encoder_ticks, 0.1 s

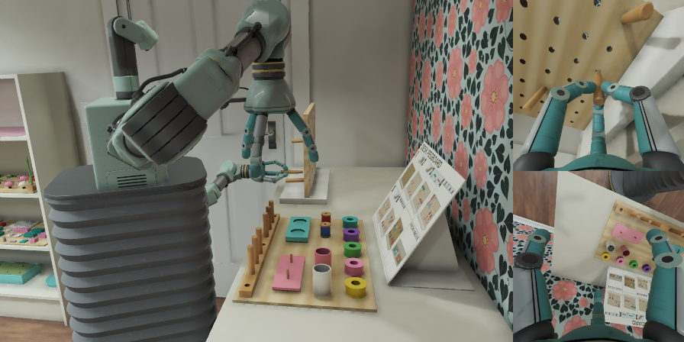R joints 144 77 -107 118 -127 155 104, 305 -410 351, 0 0 -100, 57 82 0, 142, tips 0 -82 147, 71 41 147, -71 41 147. L joints 20 8 50 86 104 -93 9, 571 405 86, 91 -42 0, -35 -75 -56, 11, tips 0 13 145, 11 -6 145, -13 -7 145. Torso joints 398. Base. Camera 119 -1125 530, 20 94 -26, 97 -22 -5
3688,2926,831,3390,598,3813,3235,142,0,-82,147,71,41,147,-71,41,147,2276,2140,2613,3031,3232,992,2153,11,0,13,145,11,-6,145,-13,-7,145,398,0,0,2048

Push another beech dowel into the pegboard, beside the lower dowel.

3690,2926,831,3391,598,3814,3235,142,0,-82,147,71,41,147,-71,41,147,2288,2138,2609,3020,3216,1003,2148,0,0,5,141,0,0,139,-2,0,140,398,0,0,2048
